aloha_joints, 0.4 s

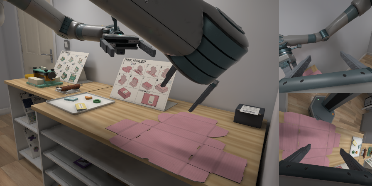R joints 52 27 -47 76 82 -98 17, 631 -141 190, -25 44 -86, -27 82 50, 128. L joints 62 37 -86 112 -47 27 -72, 462 -94 343, -19 -96 -22, -98 20 0, 128. Torso joints 906. Base. Camera 133 -612 375, 55 79 -26, 83 -56 4
[1.089, 0.643, -1.500, 1.960, -0.824, 0.474, -1.258, 1.00, 0.902, 0.466, -0.822, 1.318, 1.423, -1.703, 0.297, 1.00, 0.906, 0.000, 0.000, 0.000]

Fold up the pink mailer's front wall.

[1.042, 0.486, -1.582, 1.889, -0.416, -0.022, -0.918, 1.00, 0.902, 0.466, -0.822, 1.317, 1.423, -1.703, 0.296, 1.00, 0.907, 0.000, 0.000, 0.000]
